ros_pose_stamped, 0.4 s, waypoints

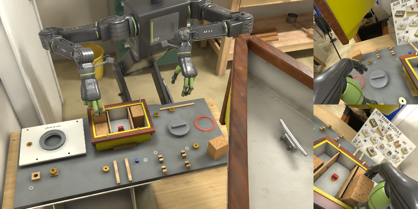R 319 -458 169, 1 2 -100, 97 -26 1, 65, tips 15 6 125, 23 86 125, 7 86 125, -10 43 56, -22 42 51. L 408 -106 200, 1 -31 -95, -100 -1 0, 78, tips 15 0 125, 24 -93 126, 7 -93 125, -10 -40 66, -21 -39 60. Base. Camera 1244 -702 1095, -62 36 -70, 49 87 1
right_pose: {position: {x: 0.3192, y: -0.4580, z: 0.1686}, orientation: {x: -0.792, y: -0.610, z: -0.010, w: 0.003}}
right_gripper: {position: 0.0648}
right_thumb: {thumb_x: 0.0154, thumb_y: 0.0060, thumb_z: 0.1246}
right_index: {index_x: 0.0234, index_y: 0.0858, index_z: 0.1254}
right_middle: {middle_x: 0.0066, middle_y: 0.0857, middle_z: 0.1251}
right_ring: {ring_x: -0.0103, ring_y: 0.0426, ring_z: 0.0562}
right_little: {little_x: -0.0218, little_y: 0.0419, little_z: 0.0513}
left_pose: {position: {x: 0.4081, y: -0.1059, z: 0.2005}, orientation: {x: 0.703, y: -0.694, z: 0.111, w: 0.108}}
left_gripper: {position: 0.0778}
left_thumb: {thumb_x: 0.0151, thumb_y: -0.0003, thumb_z: 0.1245}
left_index: {index_x: 0.0240, index_y: -0.0929, index_z: 0.1257}
left_middle: {middle_x: 0.0067, middle_y: -0.0932, middle_z: 0.1252}
left_ring: {ring_x: -0.0096, ring_y: -0.0399, ring_z: 0.0659}
left_little: {little_x: -0.0215, little_y: -0.0389, little_z: 0.0596}
base: {forward: 0.0000, left: 0.0000, turn_left: 0.000}

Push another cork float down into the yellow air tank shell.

right_pose: {position: {x: 0.3188, y: -0.4571, z: 0.1511}, orientation: {x: -0.793, y: -0.610, z: -0.010, w: 0.003}}
right_gripper: {position: 0.0500}
right_thumb: {thumb_x: 0.0167, thumb_y: 0.0269, thumb_z: 0.1235}
right_index: {index_x: 0.0221, index_y: 0.0768, index_z: 0.1257}
right_middle: {middle_x: 0.0063, middle_y: 0.0754, middle_z: 0.1243}
right_ring: {ring_x: -0.0106, ring_y: 0.0421, ring_z: 0.0557}
right_little: {little_x: -0.0211, little_y: 0.0410, little_z: 0.0522}
left_pose: {position: {x: 0.4085, y: -0.1054, z: 0.2004}, orientation: {x: 0.704, y: -0.693, z: 0.111, w: 0.110}}
left_gripper: {position: 0.0779}
left_index: {index_x: 0.0240, index_y: -0.0929, index_z: 0.1256}
left_middle: {middle_x: 0.0067, middle_y: -0.0929, middle_z: 0.1253}
left_ring: {ring_x: -0.0097, ring_y: -0.0398, ring_z: 0.0659}
left_little: {little_x: -0.0211, little_y: -0.0393, little_z: 0.0592}
base: {forward: -0.0002, left: 0.0000, turn_left: 0.000}
